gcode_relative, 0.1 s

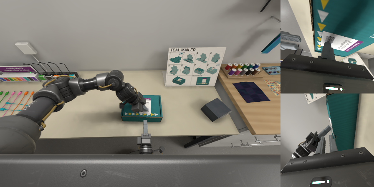R 330 -28 109, 100 1 -2, -2 0 -100, 14. L 422 -32 101, -1 -50 -86, 100 -2 0, 0. Base. Head 0 55. Camera 121 0 702, 57 0 -82, 0 -100 0

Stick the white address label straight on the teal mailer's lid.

T2 G91 G1 X-0.3 Y-0.2 Z-2.7
